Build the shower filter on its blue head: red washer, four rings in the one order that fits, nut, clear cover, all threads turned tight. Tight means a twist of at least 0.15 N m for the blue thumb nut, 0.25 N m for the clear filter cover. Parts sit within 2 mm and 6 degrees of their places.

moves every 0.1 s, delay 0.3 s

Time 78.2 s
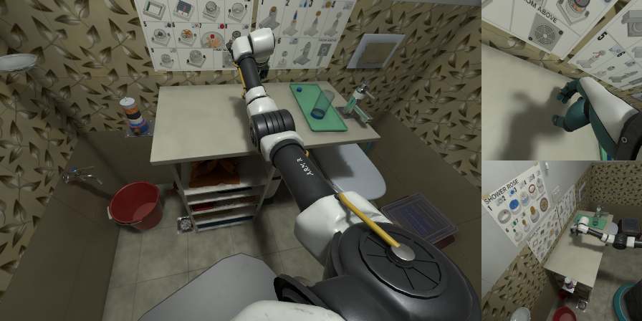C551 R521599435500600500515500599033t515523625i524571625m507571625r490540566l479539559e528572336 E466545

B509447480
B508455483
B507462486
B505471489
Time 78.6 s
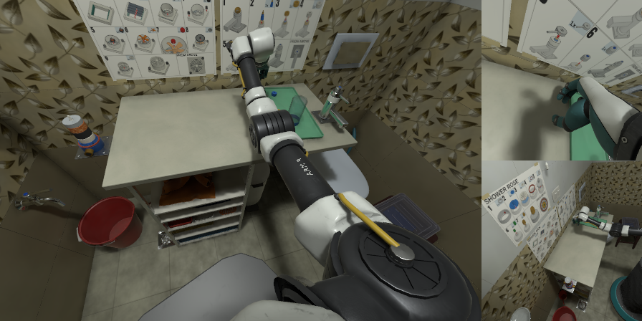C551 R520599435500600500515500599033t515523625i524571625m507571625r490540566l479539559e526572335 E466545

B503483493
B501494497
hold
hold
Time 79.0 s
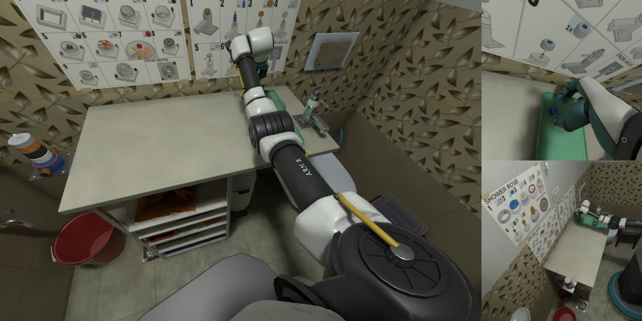C551 R519599434500600500515500599033t515523625i524571625m507571625r490540566l479539559e523573333 E466545

hold
hold
hold
hold
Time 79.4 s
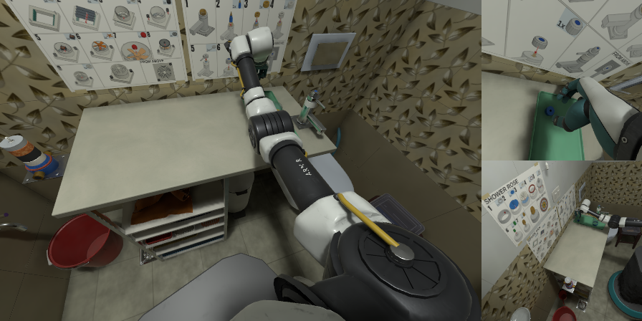C551 R520598435500600500515500599033t515523625i524571625m507571625r490540566l479539559e524573334 E466545

hold
hold
hold
hold
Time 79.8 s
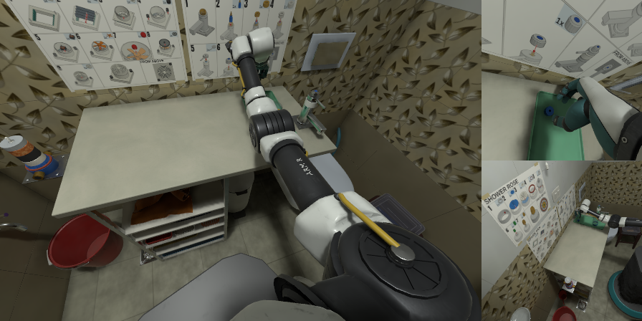C551 R520599435500600500515500599033t515523625i524571625m507571625r490540566l479539559e524572333 E466545

R501506498
R502514499
R502522500
R502524500
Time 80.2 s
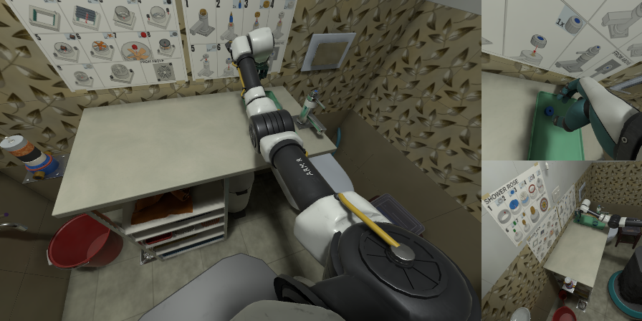C551 R520599435500600500515500599033t515523625i524571625m507571625r490540566l479539559e524572334 E466545

R501523499
R501516498t500506500i500495500m500495500
R500508497
Rt500506500i500495500
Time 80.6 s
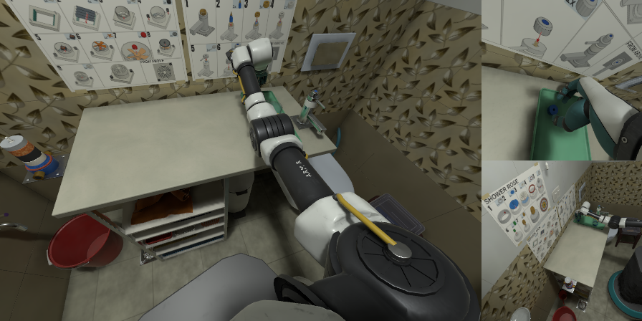C551 R521609435500600500515500599033t515523625i524571625m507571625r490540566l479539559e525576333 E466545

R499499498t500505500i500494500m500495500
Rt500504500i500495500m500495500
R500498498t500500499i500499500m500495500
Rt500500499m500495500
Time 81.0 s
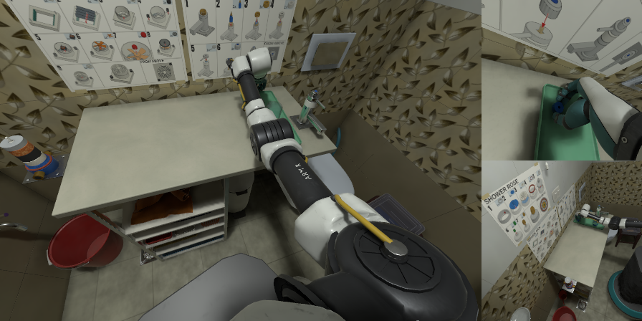C551 R521613435500600500515500599022t515529625i524566626m507566625r490540566l479539559e525578332 E466545

Rt501507498i499496499m500499499
Rt501514497i499493498m499497498r500500497l500500498
Rt501512498i499494499m500499499l501500497
R500497497m500497499r500500497
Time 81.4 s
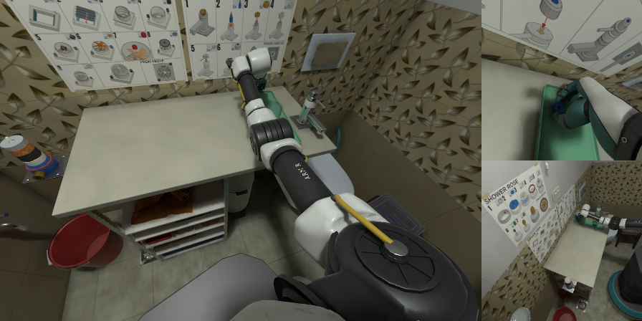C551 R521613436500600500515500599020t515528624i524564626m507562626r490540566l479539559e525578332 E466545

Rt502511497i499493498m500496498r500500497l501501497
Rr500500497
Rr500500497l500500498
Rt501512497i498492498r500500497l500500498
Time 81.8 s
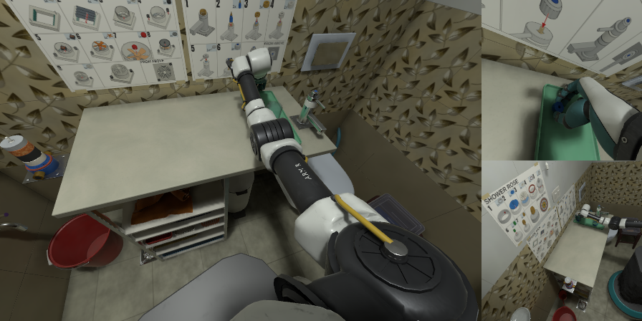C551 R521613435500600500515500599018t514530624i524564626m507563625r490540563l479539557e525578332 E466545

Rl500500498
R499492497500497500500r500501497l500501498
R496481495500492500500t502513497l500501498
R490470491500485500500m500495498
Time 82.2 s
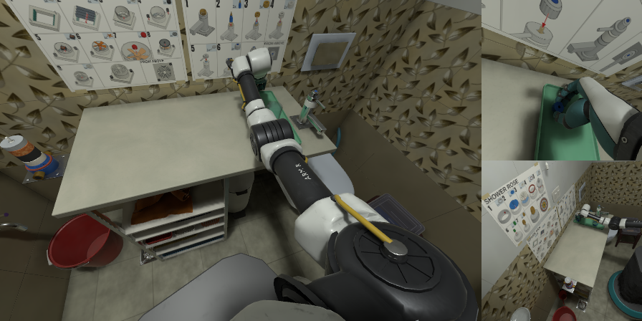C551 R521613435500600500515500599017t514530624i524563626m506562625r490540559l479540554e525578332 E466545

R481463484500478500500t502513496r499501499l500501499
R471463477500472501500i499491497l500501499
R464467471500468501500t502515496i499490497m499494498r499501499
R459473469500466500500r500501499
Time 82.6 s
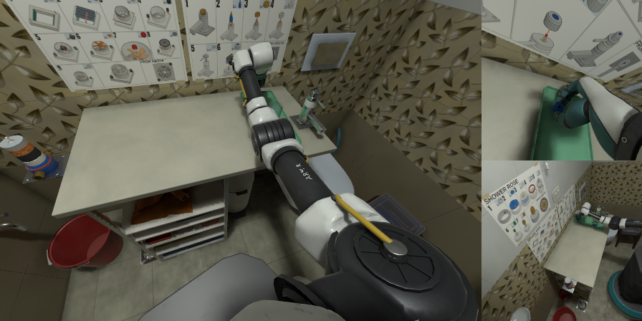C551 R519607434500600500505500600017t514531625i524563626m506562625r491541557l478541552e526578332 E466545

R456477469500465500500
R455480470500464500500i498491497m500495498
R456481471500464501500
R455481471499464501500
